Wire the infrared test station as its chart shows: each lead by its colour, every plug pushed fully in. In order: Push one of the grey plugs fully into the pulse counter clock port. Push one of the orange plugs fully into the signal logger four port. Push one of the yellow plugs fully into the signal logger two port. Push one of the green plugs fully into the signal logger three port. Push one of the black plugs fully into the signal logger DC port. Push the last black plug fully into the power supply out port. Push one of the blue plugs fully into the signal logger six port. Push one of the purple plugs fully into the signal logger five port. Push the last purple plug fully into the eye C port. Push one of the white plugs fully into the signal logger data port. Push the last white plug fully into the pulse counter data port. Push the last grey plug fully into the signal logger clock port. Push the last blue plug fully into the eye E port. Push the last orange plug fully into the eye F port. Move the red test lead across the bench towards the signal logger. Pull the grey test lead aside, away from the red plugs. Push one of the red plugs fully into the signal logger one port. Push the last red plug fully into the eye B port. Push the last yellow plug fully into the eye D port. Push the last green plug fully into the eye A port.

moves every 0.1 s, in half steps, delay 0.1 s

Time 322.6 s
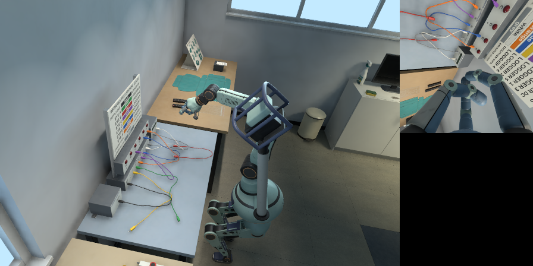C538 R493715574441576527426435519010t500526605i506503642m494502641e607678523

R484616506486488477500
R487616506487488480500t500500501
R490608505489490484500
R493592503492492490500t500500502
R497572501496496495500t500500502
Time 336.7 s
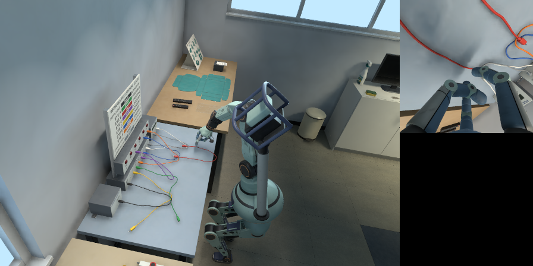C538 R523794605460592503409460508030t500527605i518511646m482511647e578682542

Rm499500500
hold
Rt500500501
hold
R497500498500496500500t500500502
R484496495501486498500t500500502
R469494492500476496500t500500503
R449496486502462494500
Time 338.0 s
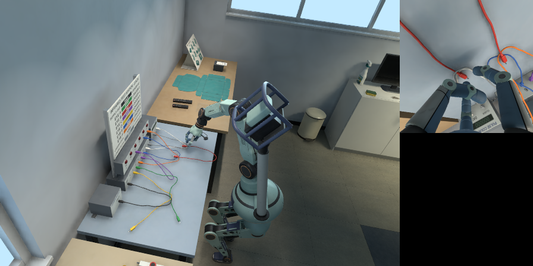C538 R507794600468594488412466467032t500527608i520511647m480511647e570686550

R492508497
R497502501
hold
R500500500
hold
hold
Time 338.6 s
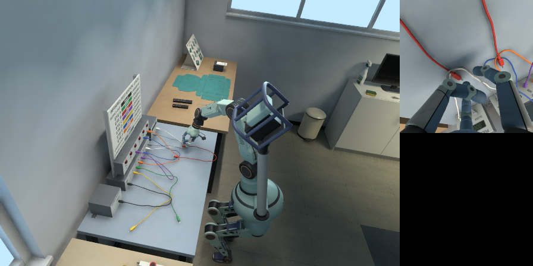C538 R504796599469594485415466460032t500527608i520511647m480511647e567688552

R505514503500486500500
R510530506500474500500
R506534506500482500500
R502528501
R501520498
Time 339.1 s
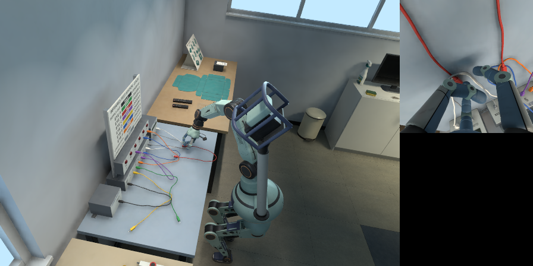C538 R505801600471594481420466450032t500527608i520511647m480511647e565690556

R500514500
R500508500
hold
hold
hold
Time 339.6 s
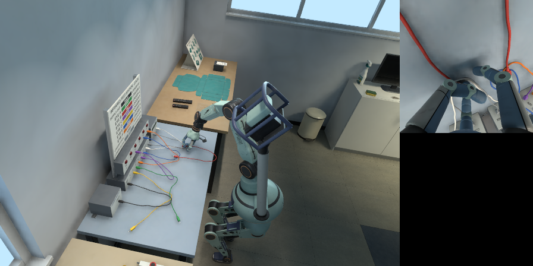C538 R505804599471594482420466450032t500527608i520511647m480511647e563691557

Ri492496500m509495499
Ri489494497m511494497
Ri489494496m511494496
Ri488493495m512493495
Ri489494495m511494495
Ri490495496m510494495
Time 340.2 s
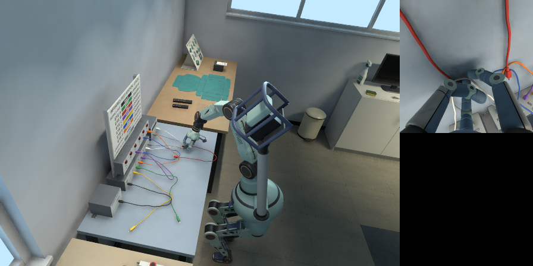C538 R505804599471594482420466450016t500527608i509505644m491505644e564691557

Ri490495495m510496495
Rt500500497
hold
Rt500500497
hold
hold
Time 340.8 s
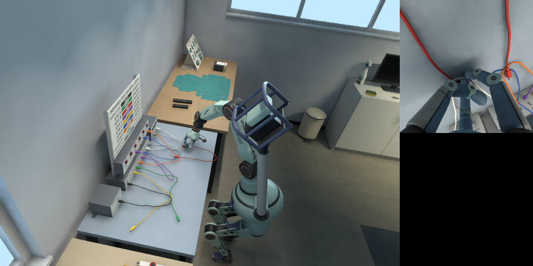C538 R505804599471594482420466450013t500527605i508502644m492501644e563691557

R499490502t500500501
R493478503500498500500
R487468506500494500500t500500502
R480464509500490500500t500500502
R486474507500492500500
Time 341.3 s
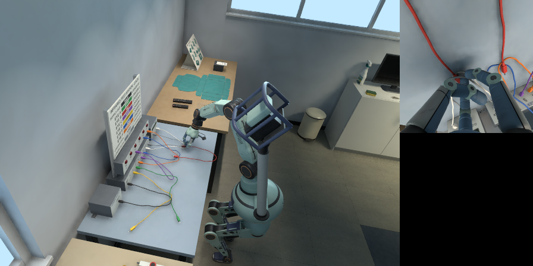C538 R504800600471594481421466449013t500527606i508501643m492500643e564690556

Rt500500498
Rt500499497
R498500499
hold
R500500500
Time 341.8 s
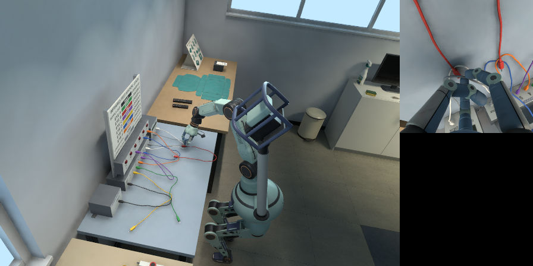C538 R502796601472594480423466446012t500526604i508501643m492500643e564690556

hold
Rt500501501
Rt500501502
R498496506500496500500
R496490517500490500500
R491488537500480500500t500500498
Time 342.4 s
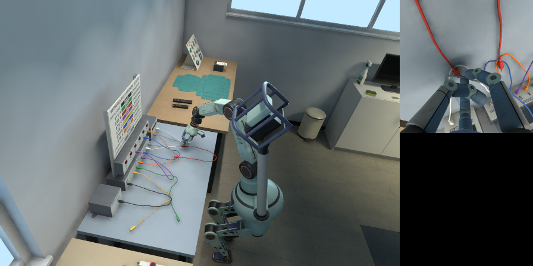C538 R502796601472594480423466446012t500527606i508501643m492500643e564690557

R482488557499468502500t500499498
R473496571499460502500
R466506578500456500500
R460520577500456500500
R460532569500462500500
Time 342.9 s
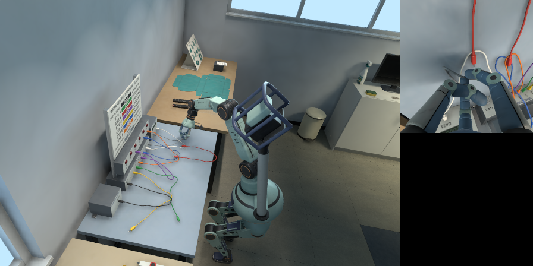C538 R497794617480594472444466424012t500526604i508500643m492500643e556701571

R467534555502470501500t500501501
R476532537501480503500t500501502
R484526521501488503500
R492516509
R496508502t500500498
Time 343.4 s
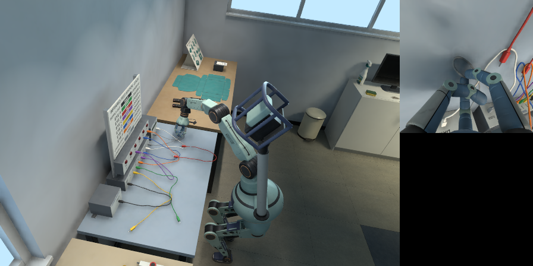C538 R489802630487594468465465413012t500527606i508500643m492500643e548718585

R499502502t500499498
hold
hold
Ri493500498m507501498
Ri507508502m493508502
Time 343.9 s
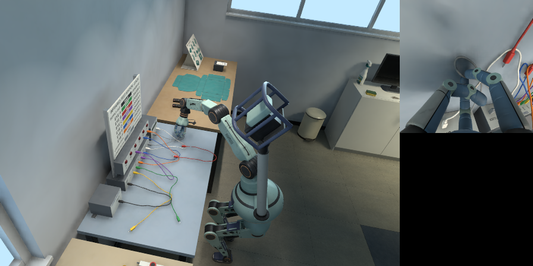C538 R489803631487594468465465413012t500526604i508500643m492500643e547719585

Rt500501501
Rt500501502m493507502
Ri508506502m491506502
hold
Rt500500498i505503501
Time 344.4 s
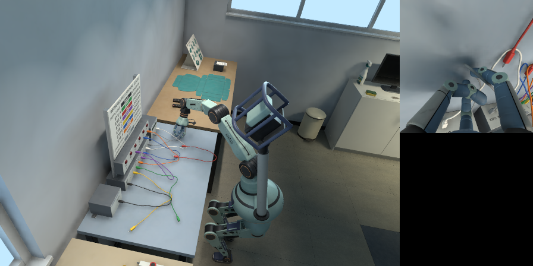C538 R489803631487594468465466413027t500527606i516509646m484509646e547719585

Rt500499498
hold
hold
hold
R503476495501510498500
R509450487502522497500t500501501
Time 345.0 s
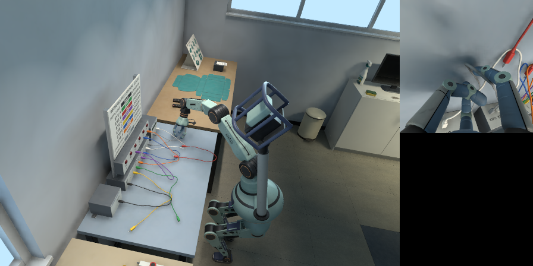C538 R489803631487594468464466413032t500526604i520511647m480511647e547719585

R519440470504544498500t500501502
R526444455506564499500
R533456445504574500500t500500502
R535470442502578501500t500500502
R534482443500578504500
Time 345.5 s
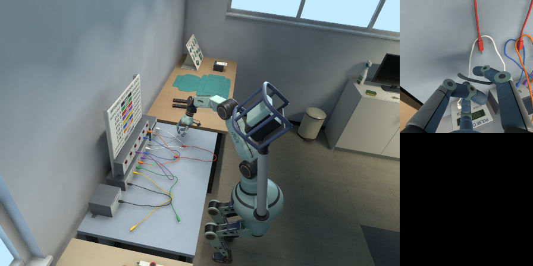C538 R494790622475595480429468437033t500527606i520511647m480511647e557699569

R531492444497578508500
R528510449494570510500
R521524459494556510500
R513530475496536507500
R506528487498516503500
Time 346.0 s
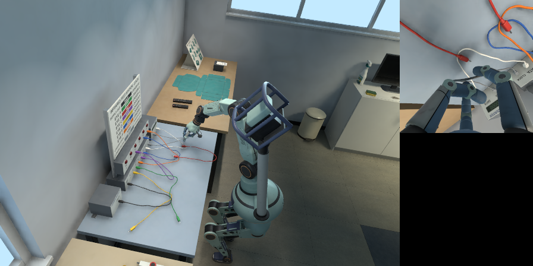C538 R502791608460592500408460499033t500527608i520511647m480511647e570686550

R500518496497506501500
R501508498
hold
hold
hold
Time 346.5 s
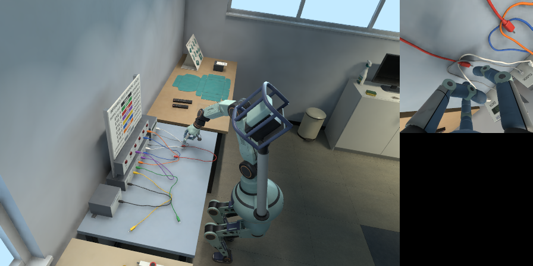C538 R502794607459591501409459503033t500527608i520511647m480511647e570686550

hold
R502500504502482497500
R505500508505464492500
R509502513506448490500
R510504514505434489500
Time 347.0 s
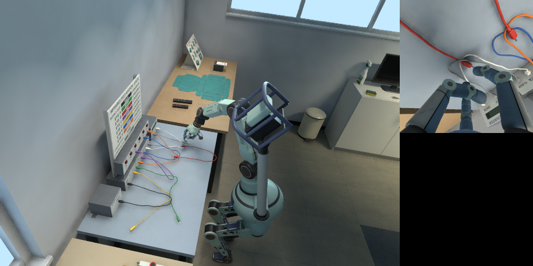C538 R503794607463593496408463485033t500527608i520511647m480511647e569687551

R511504516504428491500
R511506516502428494500
R510508514498428496500
R509510513497428498500
R506512513496436500500
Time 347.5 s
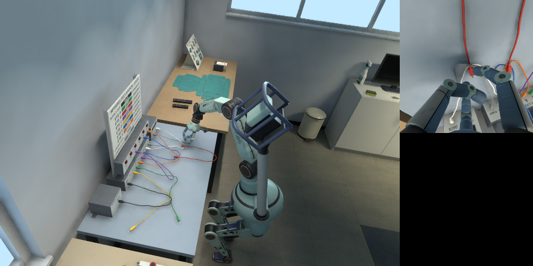C538 R506795611477595479432469434033t500527608i520511647m480511647e563693562

R505512510494446501500
R503514507496462502500
R502514504498478503500
R502508501499490502500
R500502500
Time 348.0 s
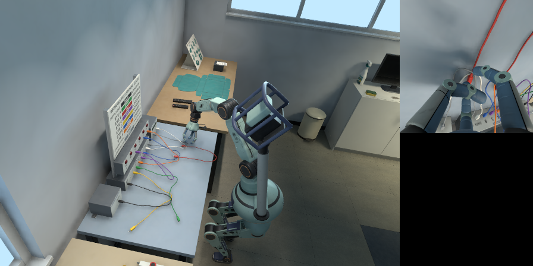C538 R508799613488594468468466412032t500527608i520511647m480511647e558699570

hold
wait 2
Ri493496500m507497500
hold
Ri494497500m506497500
hold
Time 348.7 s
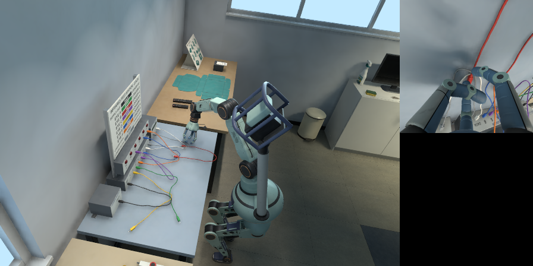C538 R508799613488594468468466412027t500527608i516509647m484509647e558699570

hold
hold
hold
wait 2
R499514494500496500500
R498524489500492500500
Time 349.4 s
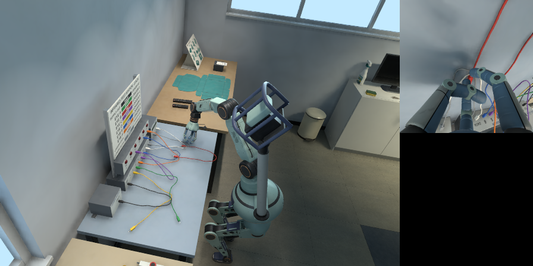C538 R508799613488594468468466412023t500527608i513508647m487508647e558699570

R498524492
R499518497
R500510500
R500506500
hold
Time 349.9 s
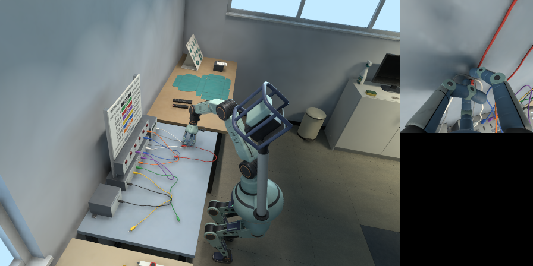C538 R507804611489594467471466411023t500527608i513508647m487508647e556701571

hold
hold
Ri493496499m508495499
Ri488493493m512493493
Ri487493493m513492493
Ri489494493m510494493
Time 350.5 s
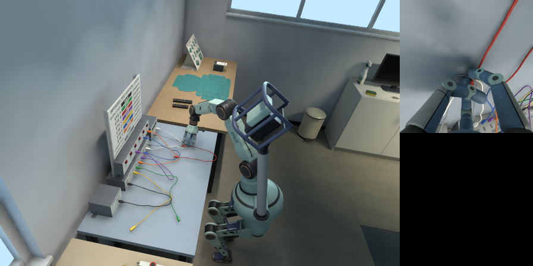C538 R507805611489594467471466411015t500527608i509505645m492505646e556701571

hold
hold
Rt500500498
Rt500500497
hold
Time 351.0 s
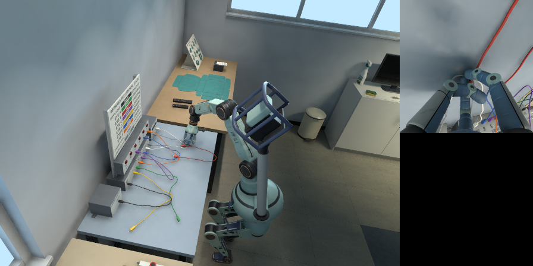C538 R507805611489594467471466411012t500527607i507501643m493501643e556701571

hold
hold
hold
R499494502t500500501
R497486501
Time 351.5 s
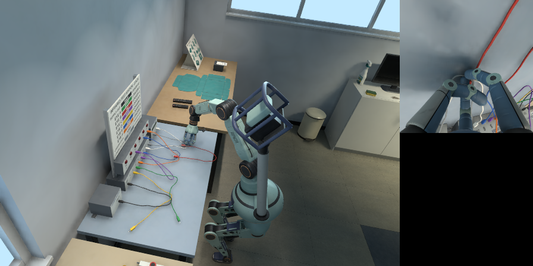C538 R507805611489594467471466411012t500527605i507501643m493501643e556701571

R498482503t500500502
R497482508
R497488508t500500498
hold
hold
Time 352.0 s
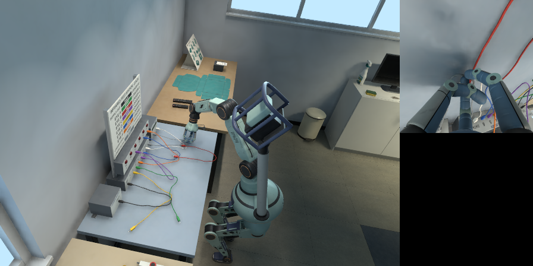C538 R507801612489594468471466411012t500527606i507501643m493501643e557700570

hold
hold
R497492505t500500501
R492484512
R489486524t500500502
R487494532t500500502
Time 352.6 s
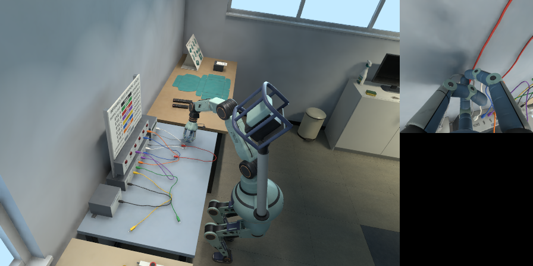C538 R506799614489594468471466411012t500527605i507500643m493500643e557701571

R484500540
R483508541t500500498
R481516540t500499497
R478522538
R477524535500500500500
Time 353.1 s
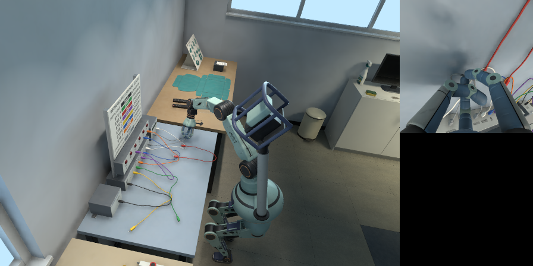C538 R502799623489594467471466411012t500527605i507500643m493500643e553708578

R481520530
R485512524t500500501
R490506515
R495504508t500501502
R497502505t500501502
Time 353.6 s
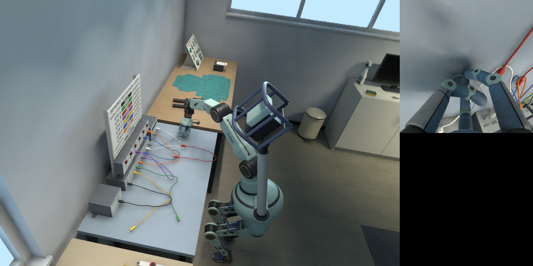C538 R497804631490594467471465411011t500526604i507500643m493500643e550716585

hold
Rt500500498
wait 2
Ri507508503m493508503
Ri507508502m493508502
Rt500500501i507507502m493507502
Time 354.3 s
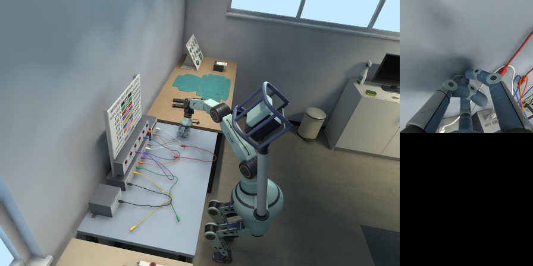C538 R497804632489594467471466411015t500527603i509503644m491503644e550717585

Rt500500502i508506502m491506502
Ri507504501
Rt500500502
Rt500500502
Rt500500502
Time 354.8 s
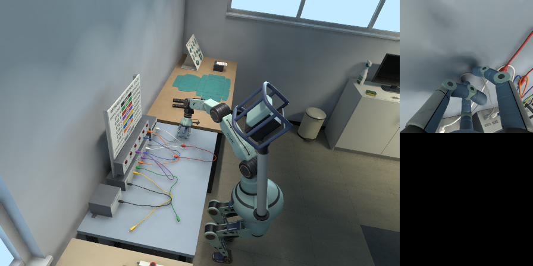C538 R497804632489594467471466411032t500527606i519511646m481511647e550717585

hold
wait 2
R500490500
R500480500
R500470500
R499462497500502500500
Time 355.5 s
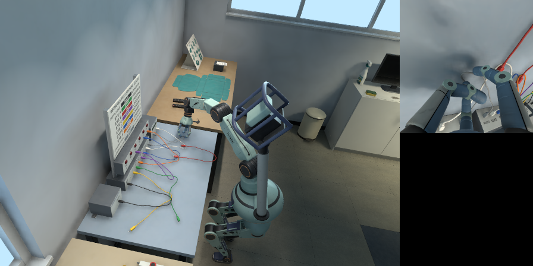C538 R497801632489594467471466411032t500527607i520511646m481511647e550716585

R501458491501512498500
R505460482504528498500
R510466466506550499500
R512472451506568499500
R514482445504576500500
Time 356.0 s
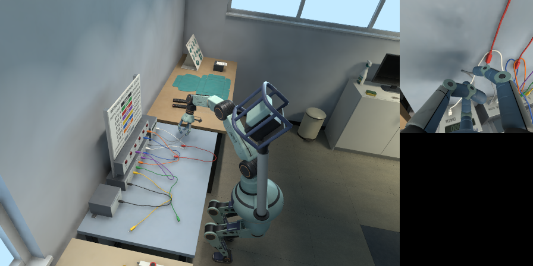C538 R498791626482595474446469422032t500527608i520511646m481511647e555706577

R513490442503578502500
R513496439500576504500
R512500441495574508500
R511508450494566510500
R508514458494556510500
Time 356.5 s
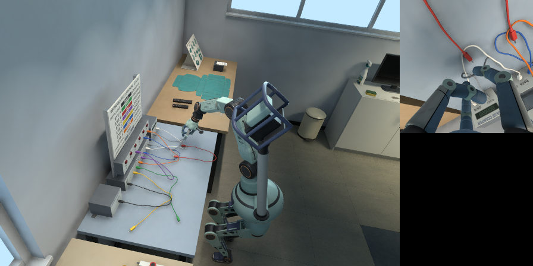C538 R501790611465593493410464477032t500527607i520511646m481511647e566689556

R504518472496540507500
R503518485498522503500
R502514494499508502500
hold
R500502500
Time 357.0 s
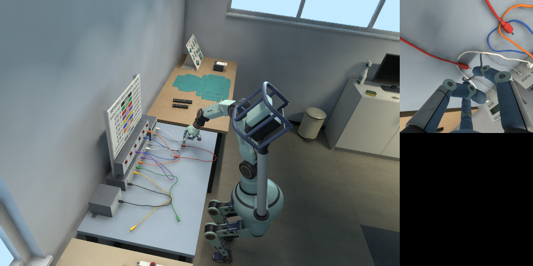C538 R501794606459591501409459502032t500527607i520511646m481511647e570686549

hold
hold
hold
hold
hold
